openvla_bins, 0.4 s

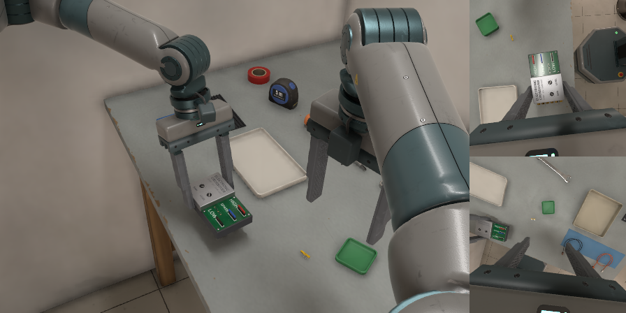R 152 77 664, 0 75 67, 68 49 -55, 94. L -49 67 904, 14 87 48, -85 35 -40, 75. Camera 713, 0 -75 -66

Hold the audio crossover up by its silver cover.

72 112 157 127 88 93 143 138 115 118 128 168 164 129
